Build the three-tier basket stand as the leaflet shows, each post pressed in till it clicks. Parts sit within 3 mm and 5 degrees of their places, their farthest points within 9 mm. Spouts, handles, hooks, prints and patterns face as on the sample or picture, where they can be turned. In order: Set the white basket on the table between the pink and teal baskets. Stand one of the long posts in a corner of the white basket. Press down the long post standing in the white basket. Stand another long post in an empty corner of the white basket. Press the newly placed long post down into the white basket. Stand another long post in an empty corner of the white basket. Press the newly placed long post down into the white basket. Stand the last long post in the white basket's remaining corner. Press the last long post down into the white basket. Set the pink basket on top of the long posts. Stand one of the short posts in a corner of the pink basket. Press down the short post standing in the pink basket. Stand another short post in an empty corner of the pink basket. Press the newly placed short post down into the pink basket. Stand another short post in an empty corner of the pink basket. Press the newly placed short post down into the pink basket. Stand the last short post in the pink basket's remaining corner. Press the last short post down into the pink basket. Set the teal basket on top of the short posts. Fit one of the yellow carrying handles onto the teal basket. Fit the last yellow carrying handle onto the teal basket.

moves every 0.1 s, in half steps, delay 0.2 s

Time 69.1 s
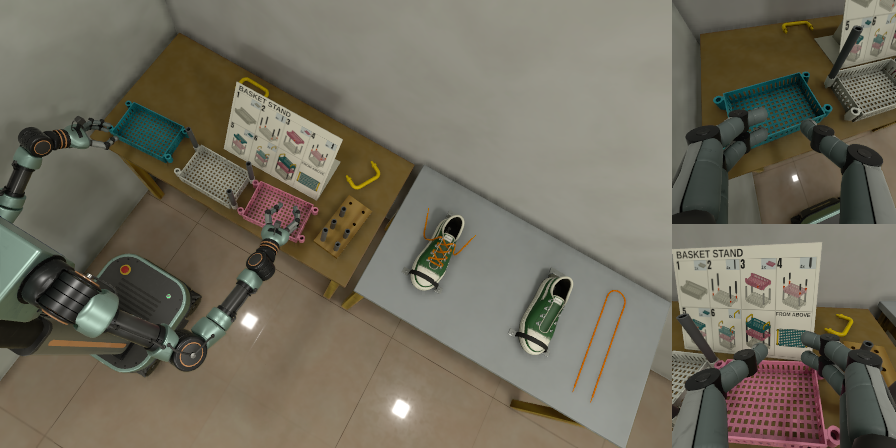C573 R496853361533532589594500465034t500474645i512525647m488526647e427815250 L339853429559564549564500423034t500526645i512475646m488475647e266844336

R574516445502516499500
R567514449502514499500
R555510459500512500500
R537506472500508500500
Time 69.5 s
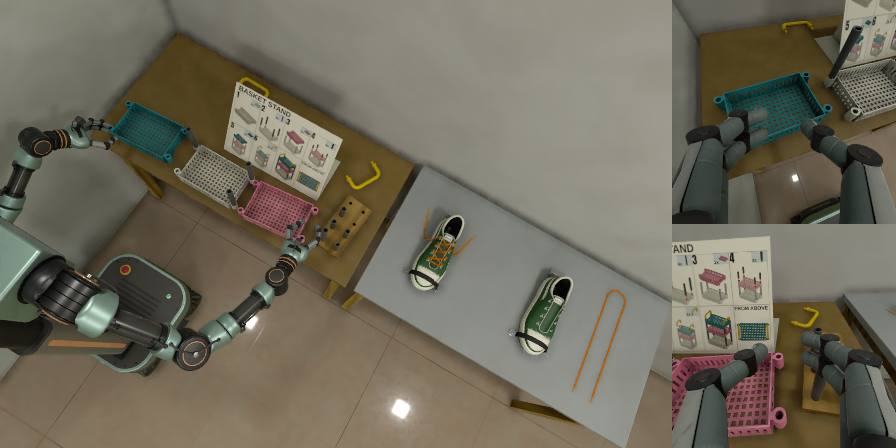C573 R514857349544531584589500454034t500474645i512525647m488526647e429814253 L339853429559564549564500423034t500526645i512475646m488475647e266844336

R517502485
hold
hold
hold
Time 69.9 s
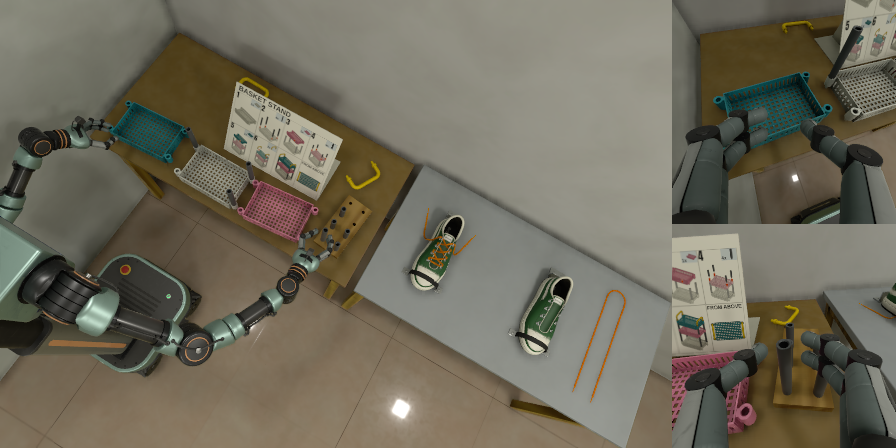C573 R521859343547531582587500450034t500474645i512525647m488526647e430814255 L339853429559564549564500423034t500526645i512475646m488475647e266844336

hold
hold
R494496501
hold
hold
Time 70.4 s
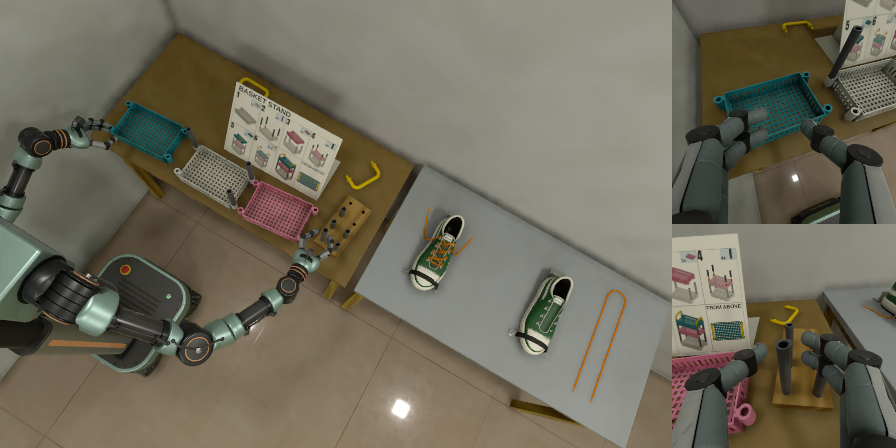C573 R521859344547531582587500450034t500474645i512525647m488526647e430814254 L339853429559564549564500423034t500526645i512475646m488475647e266844336

hold
R501508506
R505518513
R507522517
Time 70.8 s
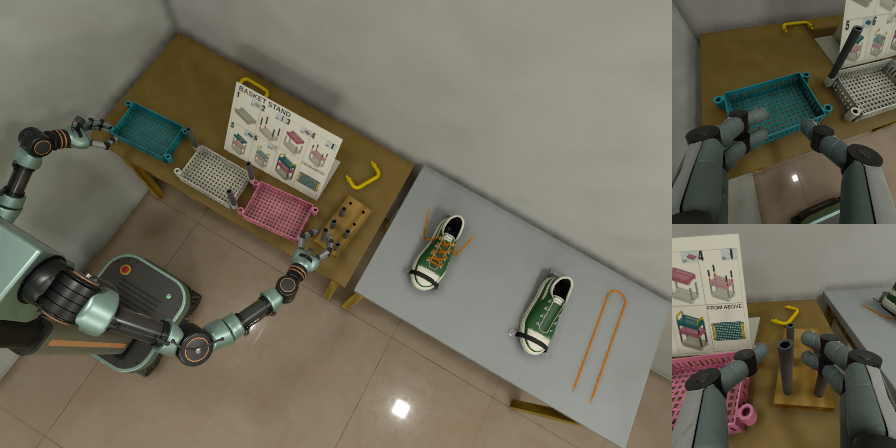C573 R521860344547531582587500450034t500474645i512525647m488526647e430815256 L339853429559564549564500423034t500526645i512475646m488475647e266844336

R507524517
R508522514
R505518513
hold
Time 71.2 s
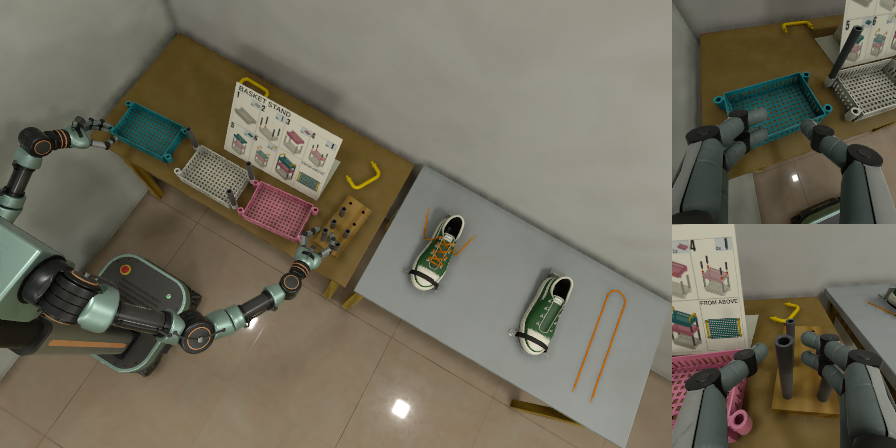C573 R524866348547531582587500450034t500474645i512525647m488526647e430818265 L339853429559564549564500423034t500526645i512475646m488475647e266844336

R498500501
hold
Rt500504500i500495500m500495500
Rt500505500m500494500
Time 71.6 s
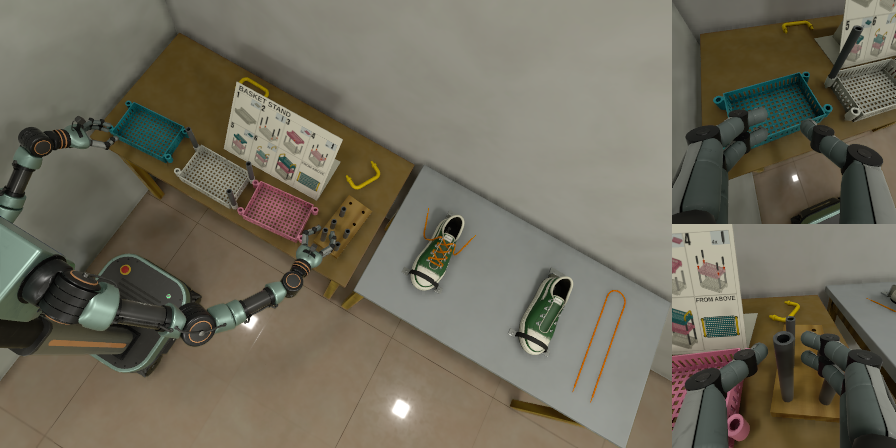C573 R524867349547531582587500450034t500474645i512525647m488526647e430819268 L339853429559564549564500423034t500526645i512475646m488475647e266844336

Ri500495500m500494500
Rt500505500i500495500m500494499
Rt500505500i500495500m500494499
Ri500495500m500494500
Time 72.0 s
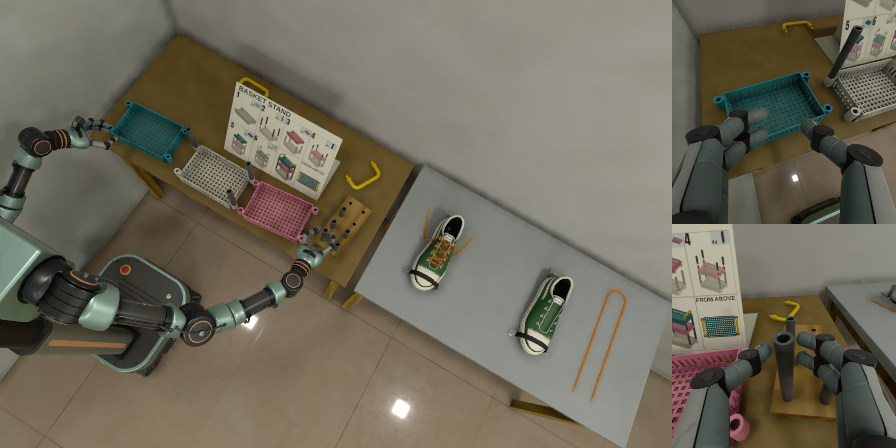C573 R524867349547531582587500450023t500480645i512520647m488519647e430819268 L339853429559564549564500423034t500526645i512475646m488475647e266844336

Rt500505500i500495500m500495500
Rt500499500i500495500m500501500
Rt500502499i500499499m500498499
Rt500513495i500491496m500489496
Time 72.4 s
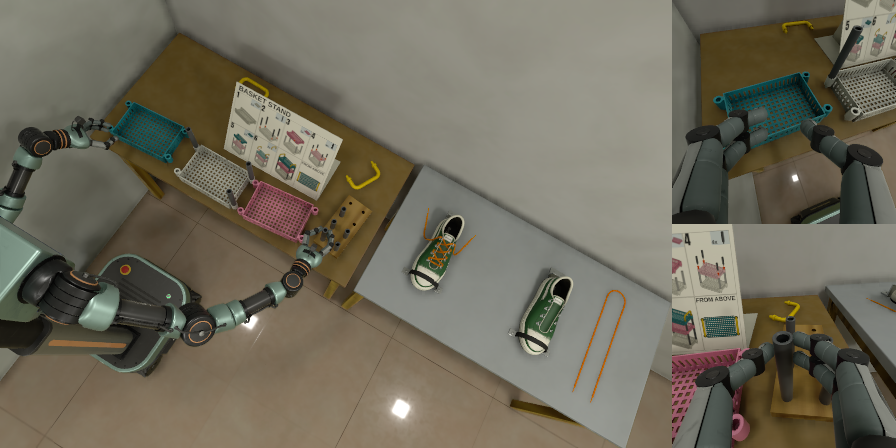C573 R524867349547531582587500450017t500482646i512515647m488516647e430819268 L339853429559564549564500423034t500526645i512475646m488475647e266844336

Rt500525488i500483492m500480492
Rt500531483i500477489m500475488
hold
Rm500475488
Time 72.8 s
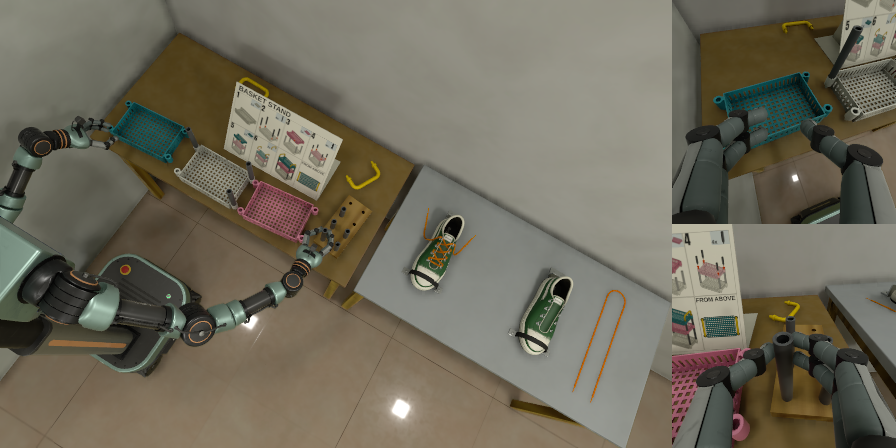C573 R524867349547531582587500450013t500485645i512514646m488515646e430819268 L339853429559564549564500423034t500526645i512475646m488475647e266844336

hold
Rt500528484
hold
R497494499
R497476499
R496454500
R483444510500496500500
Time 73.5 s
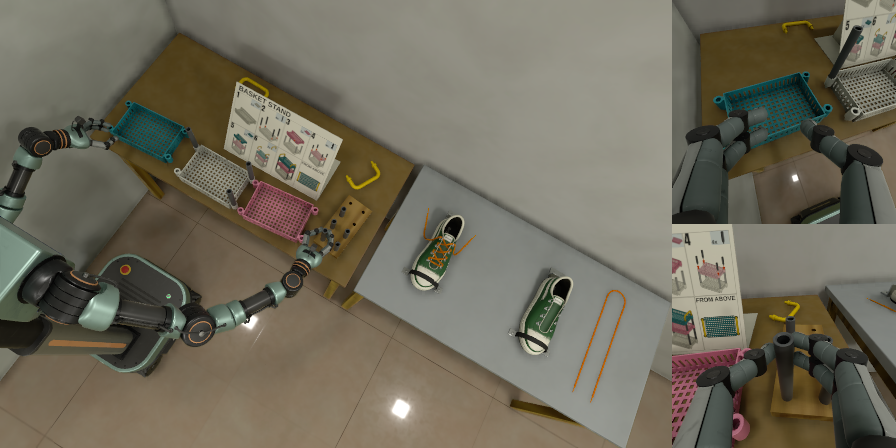C573 R524865349547531582587500450013t500485644i512514646m488515646e430818266 L339853429559564549564500423034t500526645i512475646m488475647e266844336

R465444523501492502500
R444444540501484502500
R429446553501480502500
R421448558502478503500
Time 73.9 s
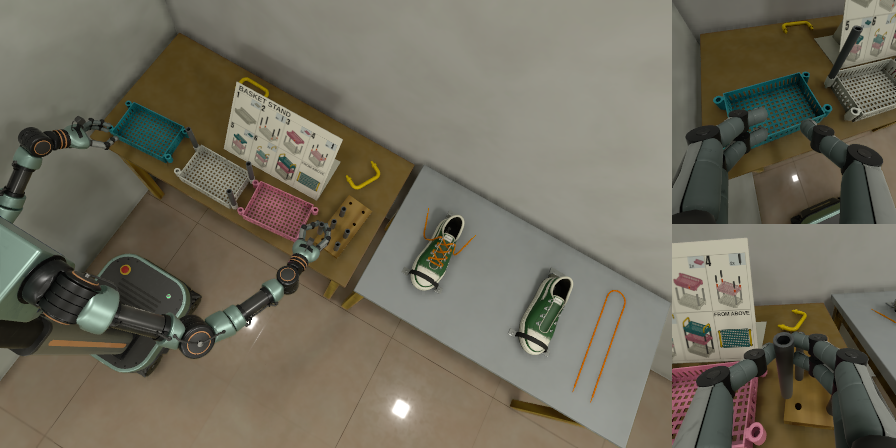C573 R517854354542531585590501456012t500485644i512514646m488515646e431815258 L339853429559564549564500423034t500526645i512475646m488475647e266844336

R416450559502476503500
R415454557502476503500
R414460555502476503500
R409466554502476503500
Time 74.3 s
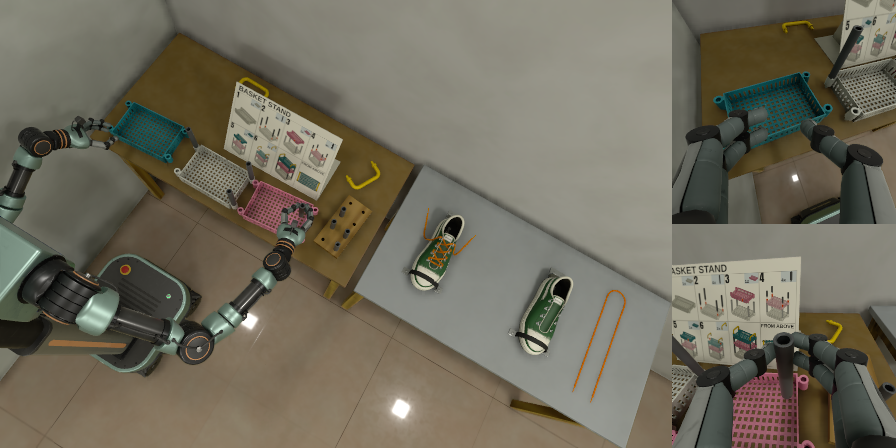C573 R499844367526531591596504471012t500485644i512514646m488515646e431814255 L339853429559564549564500423034t500526645i512475646m488475647e266844336

R408470552502476503500
R405474551501474502500
R403480552501474502500
R403486548501474502500
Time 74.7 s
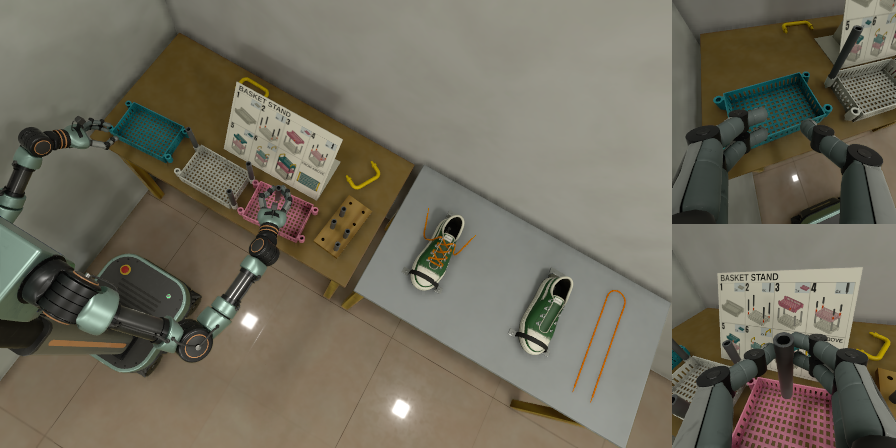C573 R479838379508531595599506489012t500485644i512514646m488515646e428818258 L339853429559564549564500423034t500526645i512475646m488475647e266844336

R400490547501474502500
R398496544503476501500
R399502541502476499500
R398508539500474500500
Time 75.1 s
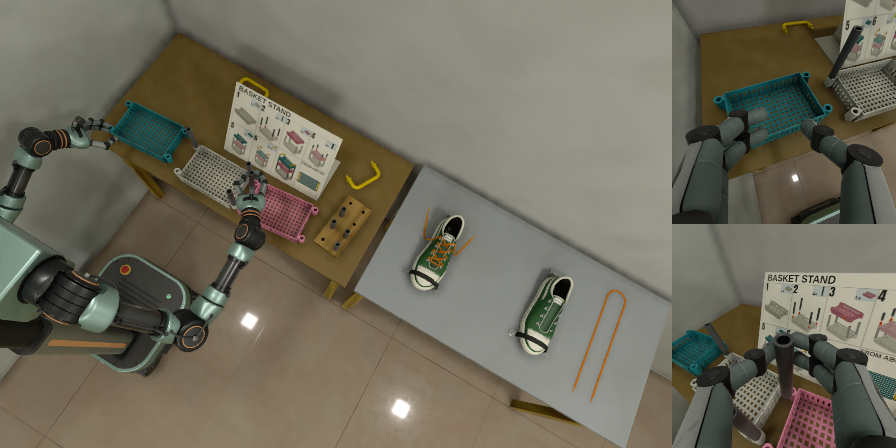C573 R454836391488530595599507510012t500485644i512514646m488515646e422826266 L339853429559564549564500423034t500526645i512475646m488475647e266844336

R397512537500474500500
R399518534501476497500
R398522532501476497500
R396524529499476498500
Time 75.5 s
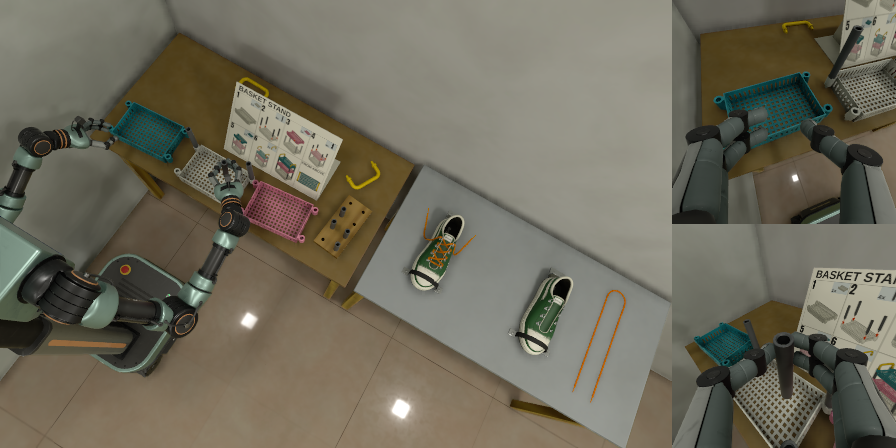C573 R431840399471530591596506528012t500485644i512514646m488515646e411834276 L339853429559564549564500423034t500526645i512475646m488475647e266844336

R397528526498476497500
R399530525499476494500
R400530524499478494500
R403528520496480493500
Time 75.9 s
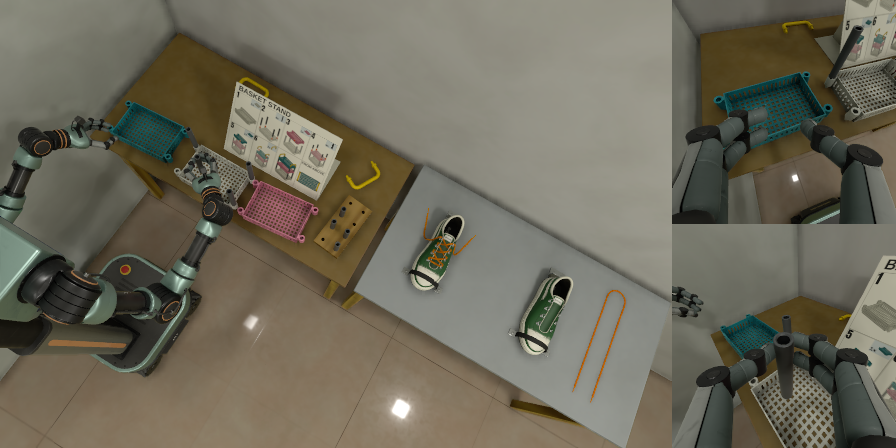C573 R411846404458531585590504543012t500485644i512514646m488515646e396840286 L339853429559564549564500423034t500526645i512475646m488475647e266844336

R408526517496480493500
R428520512497484495500
R450512506498490497500
R475506501
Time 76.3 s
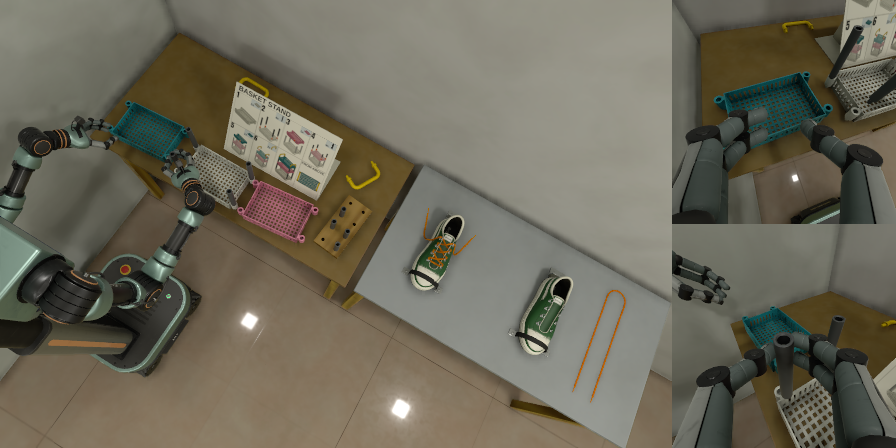C573 R392852408448535578583501555012t500485644i512514646m488515646e382842295 L339853429559564549564500423034t500526645i512475646m488475647e266844336

R493500500499498498500
hold
hold
hold
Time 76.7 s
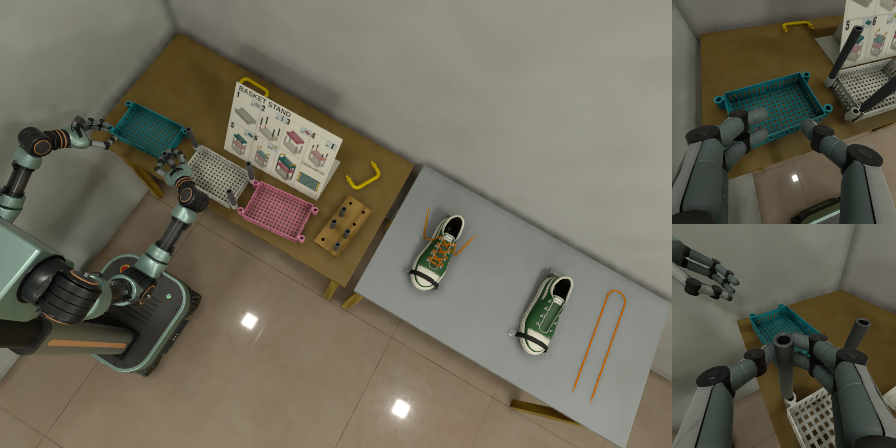C573 R388853409447536576582500557012t500485644i512514646m488515646e380842296 L339853429559564549564500423034t500526645i512475646m488475647e266844336

hold
R501498497t500527485m500474487
R502498496
hold
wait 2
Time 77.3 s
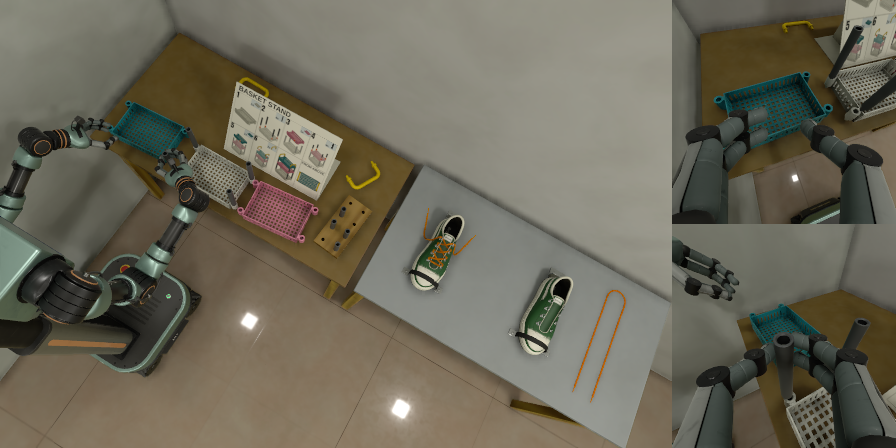C573 R389853409447536576582500557012t500485644i512514646m488515646e380842296 L339853429559564549564500423034t500526645i512475646m488475647e266844336

R498506504502500499500
R498514508
R500514507
R501510502
R499508498
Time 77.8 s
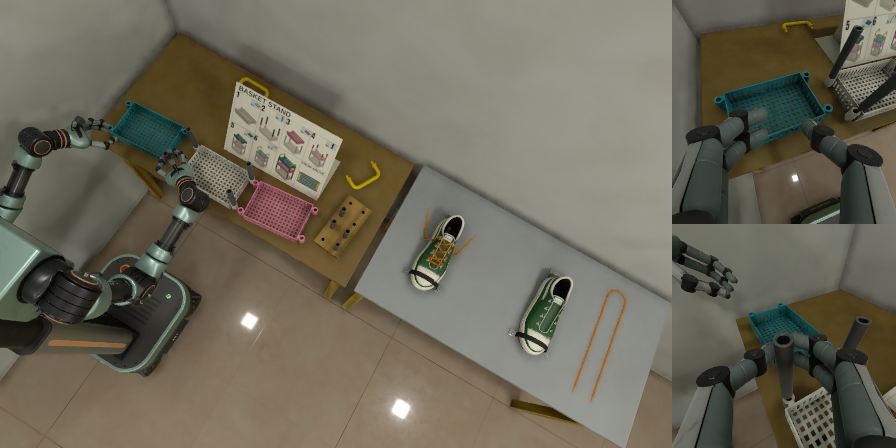C573 R389855410447536577582499557012t500485644i512514646m488515646e380841297 L339853429559564549564500423034t500526645i512475646m488475647e266844336

R499510498
R499514498
R499518498
R500520496
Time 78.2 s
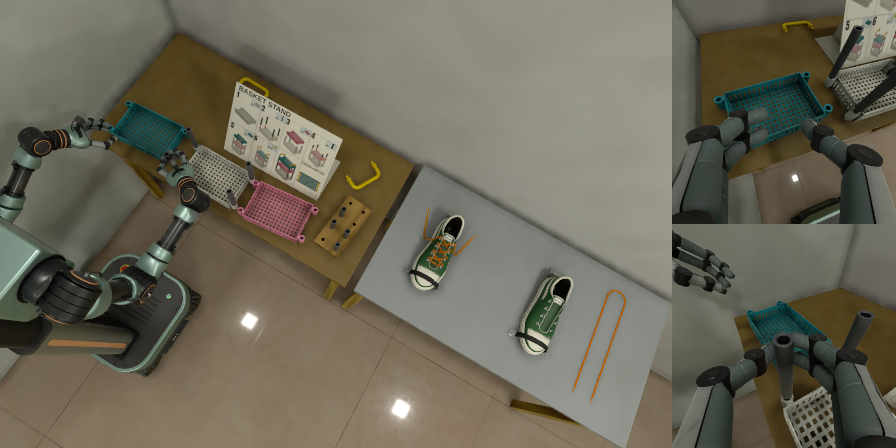C573 R389858410447536577582499557012t500485644i512514646m488515646e380841297 L339853429559564549564500423034t500526645i512475646m488475647e266844336

R500520496
R500518496
R498518497
R498518497497500499500
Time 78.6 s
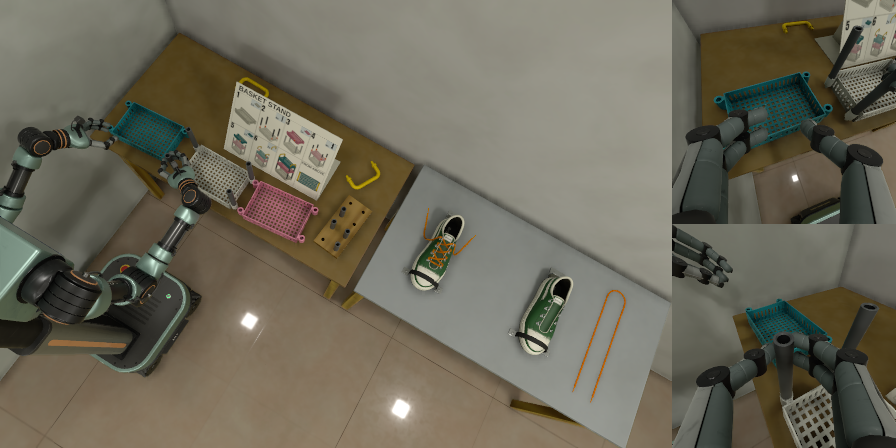C573 R389860410447535577582499557012t500485644i512514646m488515646e380841296 L339853428559564549564500423034t500526645i512475646m488475647e266844336

hold
R500514496
R499506498
R499498498t500521490i500482492m500480491
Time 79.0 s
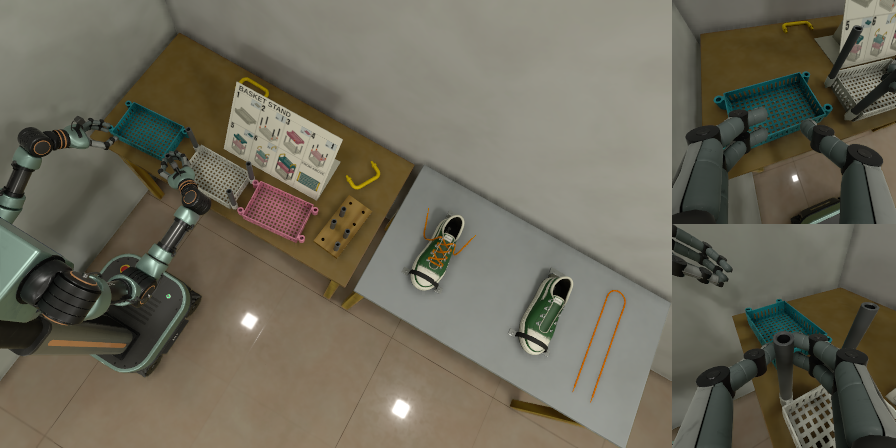C573 R389860410447535577582498557012t500485644i512514646m488515646e380842296 L339853429559564549564500423034t500526645i512475646m488475647e266844336

R499496498t500507497i500494498m500493498
Rt500499500i500501500m500501500
Rt500498500i500502500m500502500
Rt500498500i500503500m500503500
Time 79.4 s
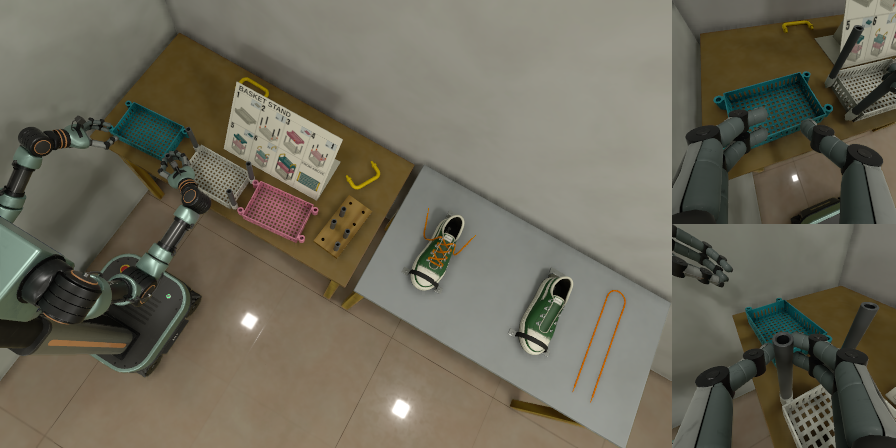C573 R389860410447536577582499557016t500482645i512515646m488516647e380842296 L339853429559564549564500423034t500526645i512475646m488475647e266844336

Rt500498500i500503500m500503500
Rt500498500
Rt500499500i500503500m500502500
R499494498t500499500m500502500
R499476498t500499500i500502500
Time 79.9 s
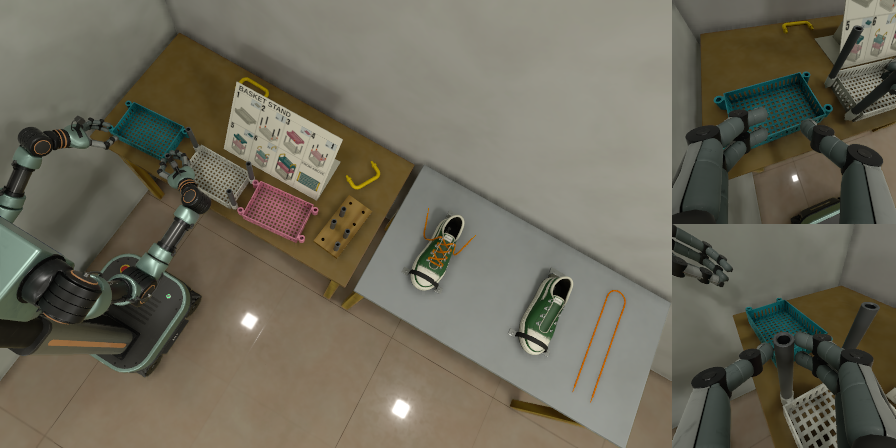C573 R389860410447536577582499557022t500480645i512519646m488519647e380842296 L339853429559564549564500423034t500526645i512475646m488475647e266844336

R499456498t500498500
R496448498i500501500
R490450494
R481468488
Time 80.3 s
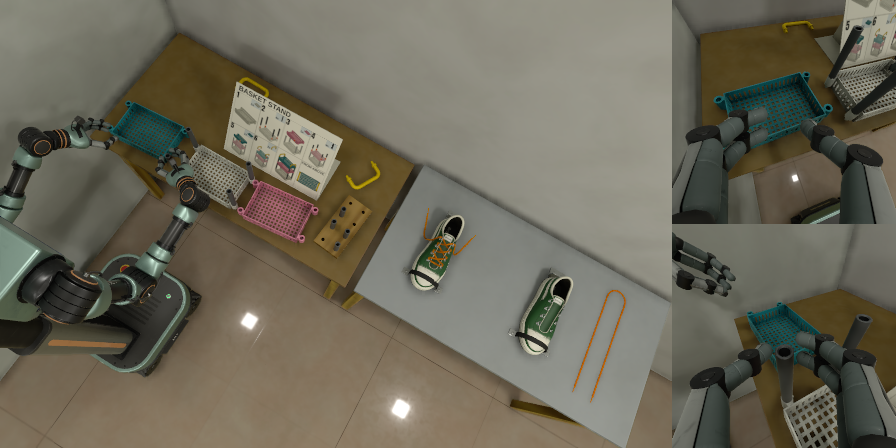C573 R388853410447536577582499557025t500478645i512520646m488521647e380841297 L339853429559564549564500423034t500526645i512475646m488475647e266844336

R474488483
R481504488
R492514495
R501520497
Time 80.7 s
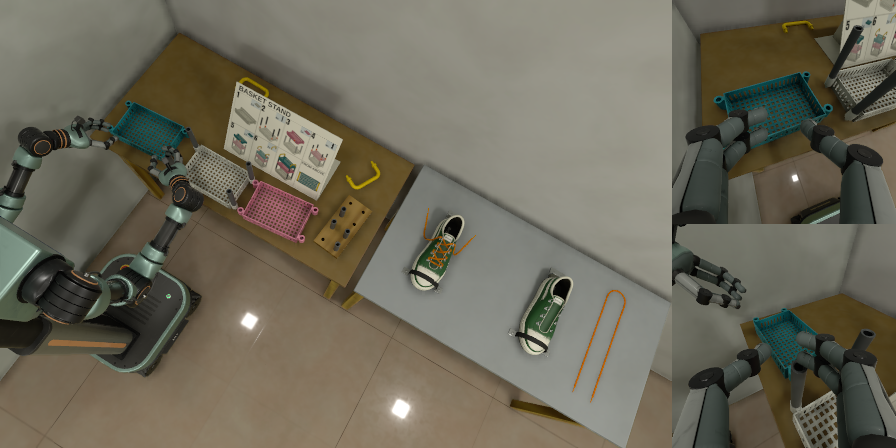C573 R384850408447536577582499557026t500478645i512521646m488521647e375842295 L339853429559564549564500423034t500526645i512475646m488475647e266844336

R501522497
R500524496
R497532495
R496540493m500502501
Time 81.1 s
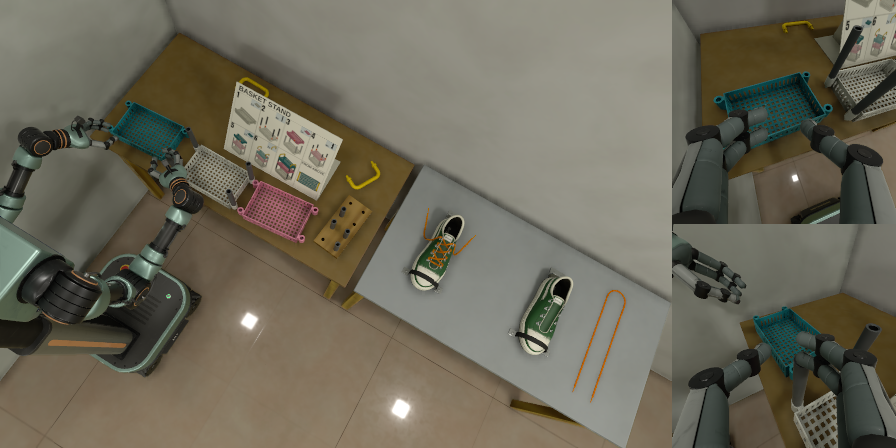C573 R384852407447535577582498557025t500478645i512521646m488520646e375842295 L339853429559564549564500423034t500526645i512475646m488475647e266844336

R498548492
R499548494
hold
Rm500501502
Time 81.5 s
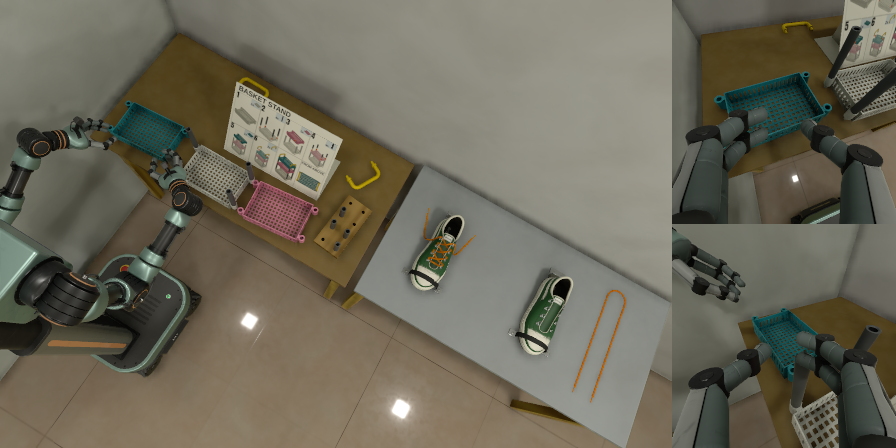C573 R384853407448533579582494557026t500478645i512521646m488521645e375842294 L339853428559564550564500423034t500526645i512475646m488475647e266843336

hold
R500544496
R501528497
R502506499t500496500i500504500m500506502
R503482501m500507502
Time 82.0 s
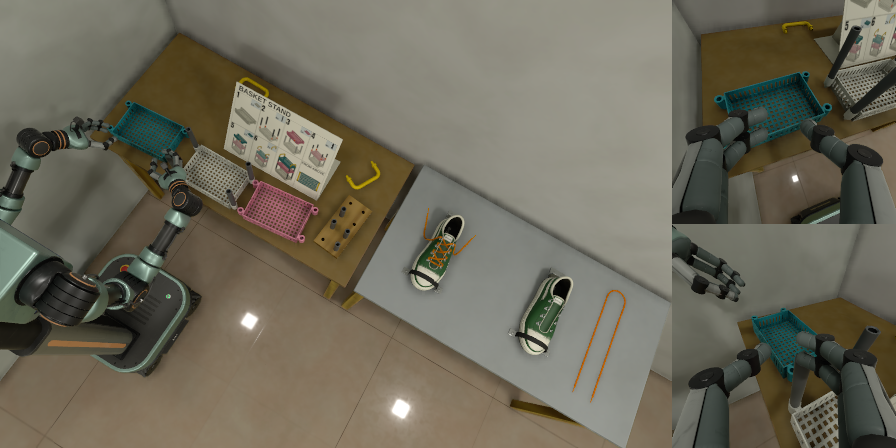C573 R384852407448534578582494557026t500478645i512521646m488521646e375842294 L339853428559564549564500423034t500526645i512475646m488475647e266844336

R510462497493502504500t500503500i500498500m500499501
R527450479491510501500t500507499i500494499m500494499
R546456457486516496500t500516495i500486496m500484495
R560464444483520494500t500501500i500498500m500497499
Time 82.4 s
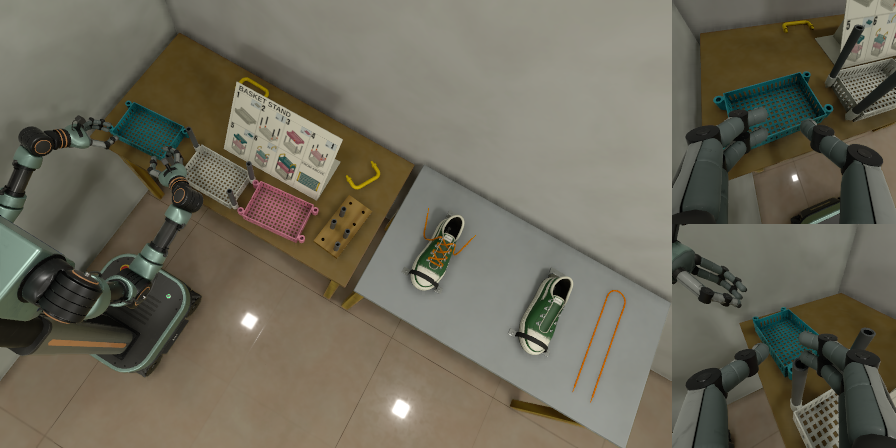C573 R387846406450539578584499554026t500479645i512521646m488522647e377842294 L339853429559564549564500423034t500526645i512475646m488475647e266844336

R566466443482522492500t500504500i500497500m500495499
R567468444482522492500t500494503i500505502m500505502
R568468446482522492500
R563468449482520492500
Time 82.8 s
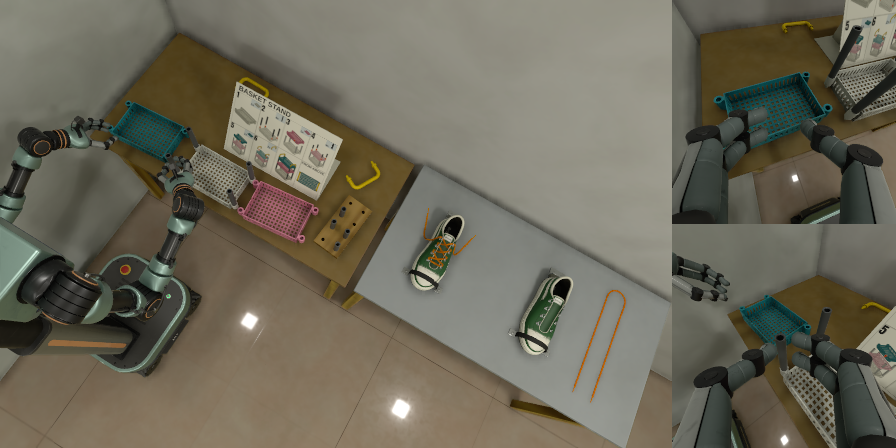C573 R402839393465552578592501540014t500484644i512516646m488515646e390842283 L339853429559564549564500423034t500526645i512475646m488475647e266844336

R556470453484518493500
R542478461488514495500
R527486475491510496500
R513492487
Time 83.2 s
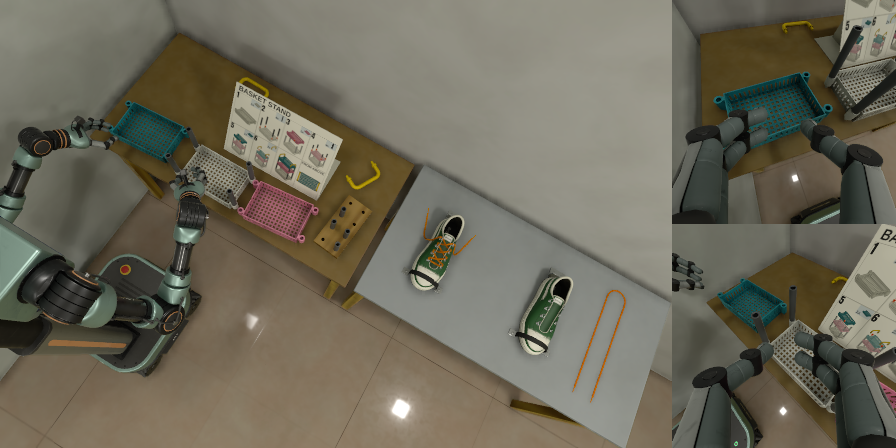C573 R415833384478562575596500527021t500480645i512519646m488519647e406836274 L339853429559564549564500423034t500526645i512475646m488475647e266844336

hold
hold
hold
hold
hold
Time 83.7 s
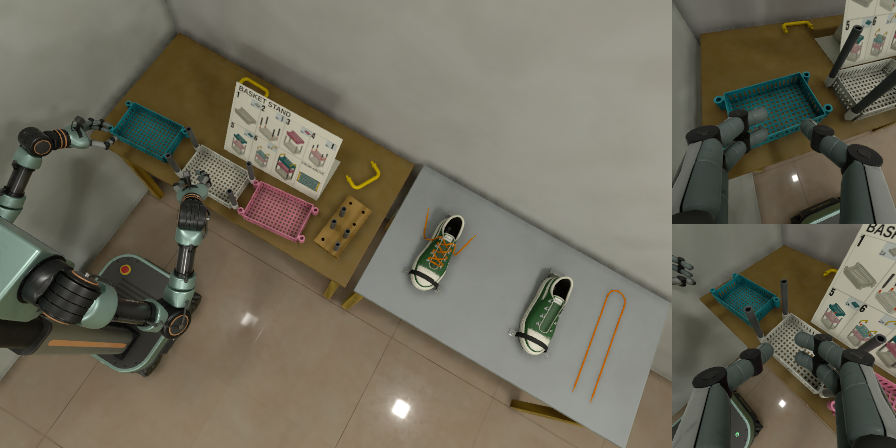C573 R417833382481564574597500525021t500480645i512519646m488519647e409835273 L339853429559564549564500423034t500526645i512475646m488475647e266844336

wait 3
B503496500
B510486501
B518474501
R509504499 B523467501
B523468501
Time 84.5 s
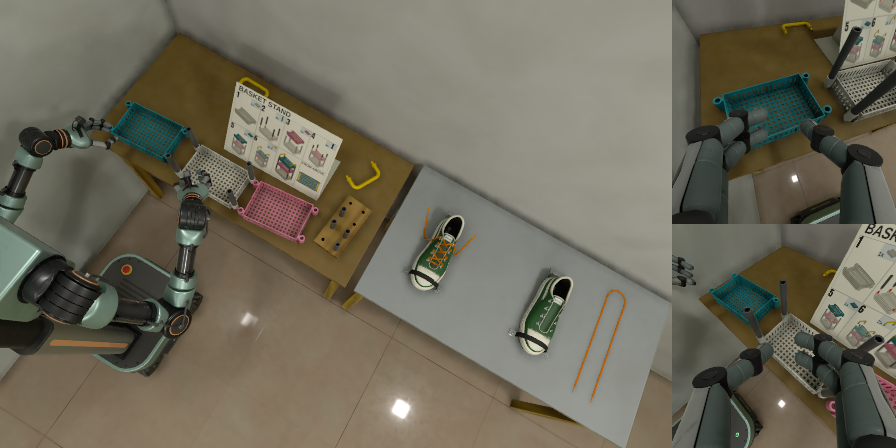C573 R420832383481564574597499525021t500480645i512519646m488519647e415835274 L342853429559564549564500423034t500526645i512475646m488475647e273844337

B515478501
hold
hold
hold
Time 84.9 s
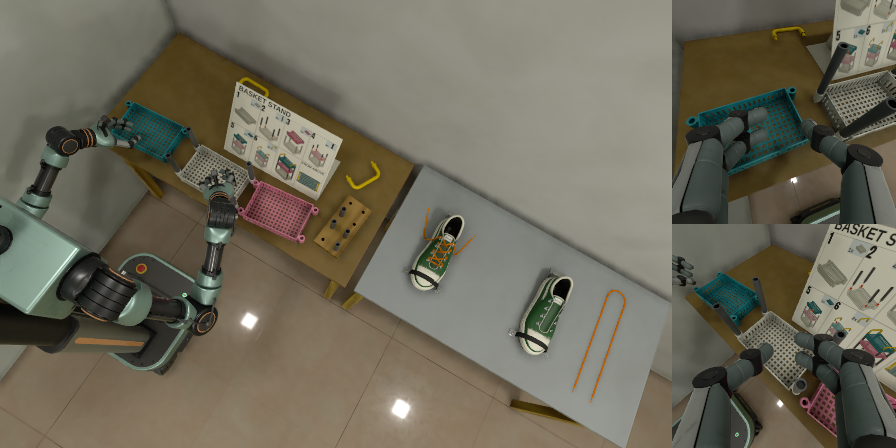C573 R438834384480564574597501526022t500480645i512519646m488519647e428835275 L360854431558565549565501424034t500526645i512475646m488475647e285844337

hold
hold
hold
hold
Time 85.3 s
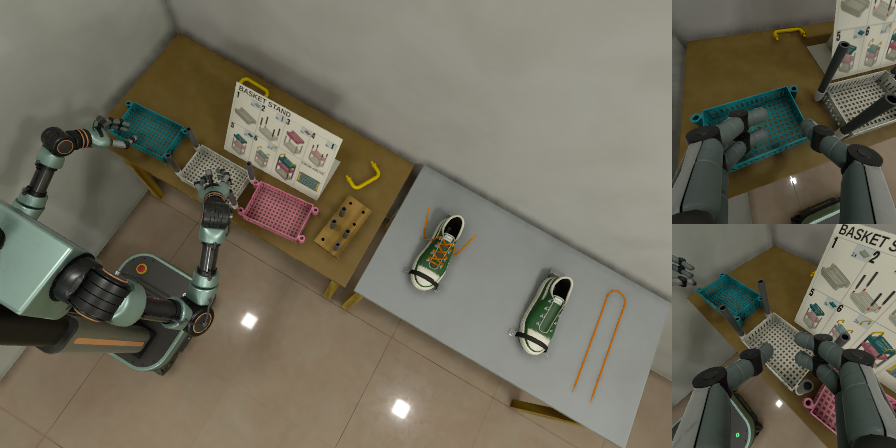C573 R433832384481564574597500526022t500480645i512519646m488519647e426835275 L356853430559564550565500424034t500526645i512475646m488475647e284844337

hold
hold
hold
R519512493499504503500
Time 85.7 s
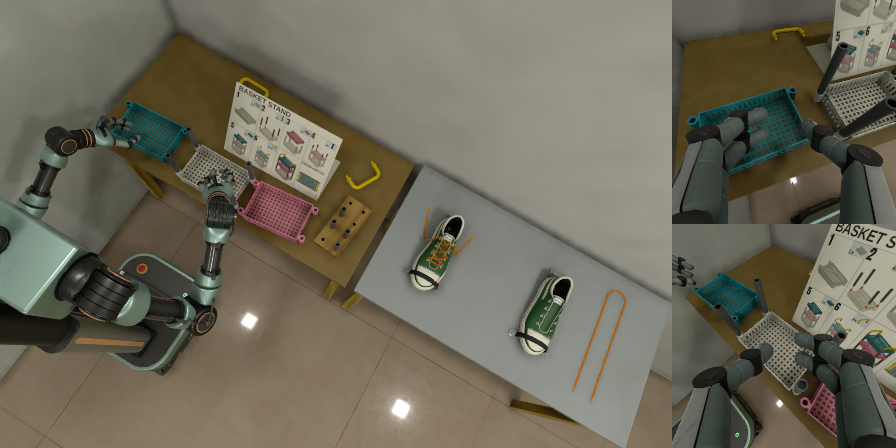C573 R435833384480564574597500526022t500480645i512519646m488519647e427835275 L357853430558564550565500424034t500526645i512475646m488475647e284844337

R541526488499510505500
R561538481498516508500
R572546477497520511500
R579550473497522511500
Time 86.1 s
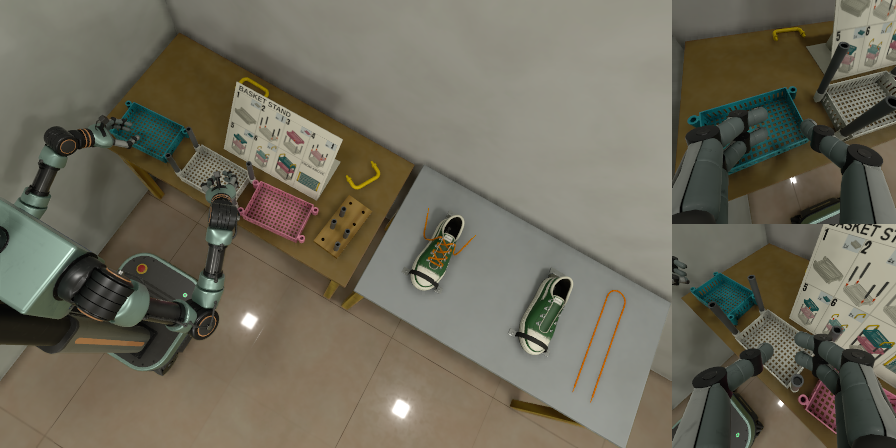C573 R441837382482564574598503521022t500480645i512519646m488519647e432831268 L357853430558564549564500424034t500526645i512475646m488475647e284844337

R583552475496522509500
R581552476496522509500
R581552476497522511500
R582552473495522512500
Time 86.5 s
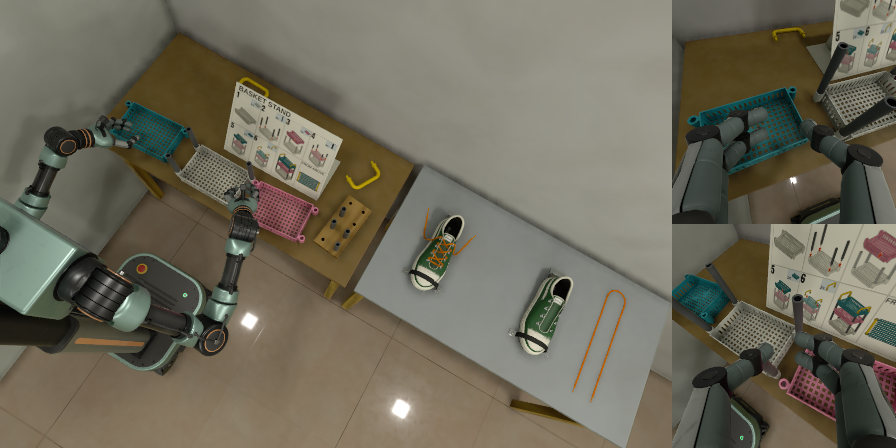C573 R459848377489565575599512505022t500480645i512519646m488519647e439824259 L357853430558564550564500424034t500526645i512475646m488475647e284844337

R582552473495522512500
R583552475496522509500
R581552476496522509500
R581550476496522509500
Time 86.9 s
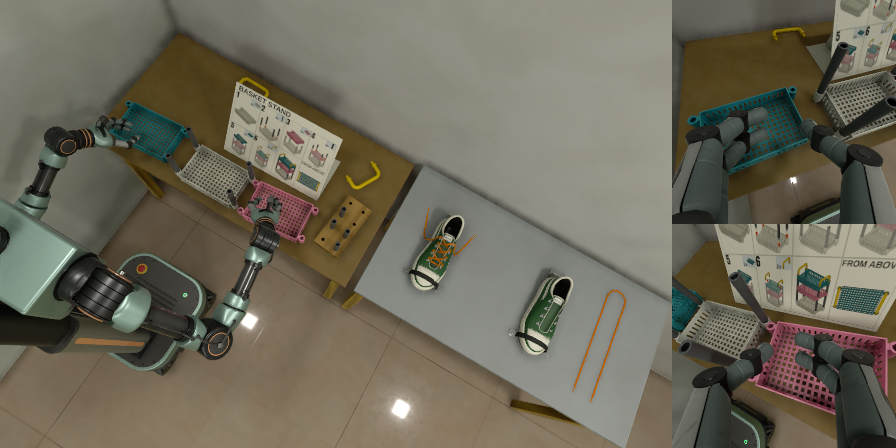C573 R478860372495567574597521488022t500480645i512519646m488519647e442822259 L357853430558564550565500424034t500526645i512475646m488475647e284844337

R581550476496522509500
R576548476496522509500
R569544479496520509500
R554534482497516506500
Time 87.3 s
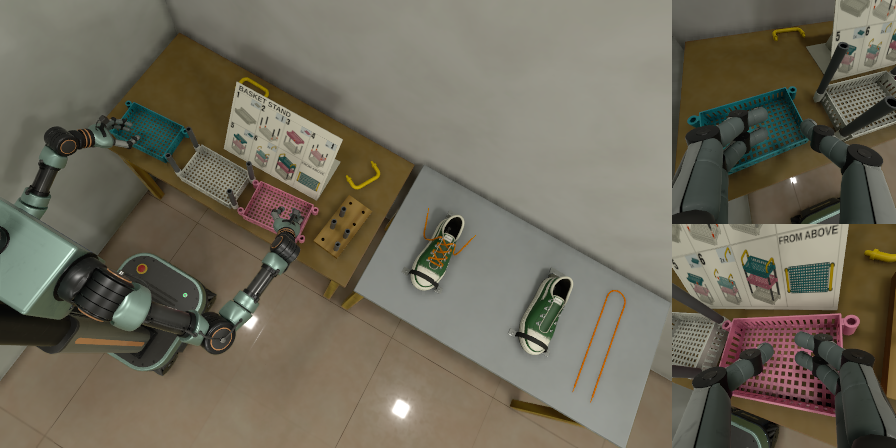C573 R496872366501569573592528472022t500480645i512519646m488519647e444822265 L357853430558564550565500424034t500526645i512475646m488475647e284844337

R535522489498512504500
R518510494
hold
R497496499500500500500
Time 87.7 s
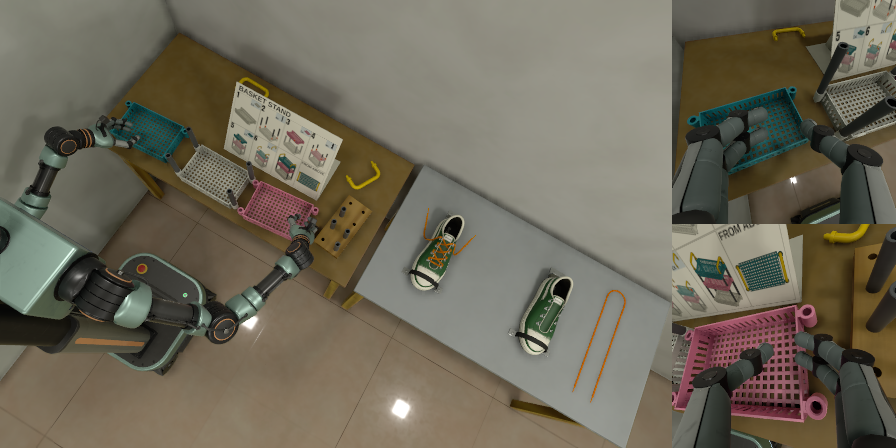C573 R507880363505570571587532462022t500480645i512519646m488519647e445822270 L357853430558564550565500424034t500526645i512475646m488475647e284844337

hold
R497498499
R499514498
R499532498
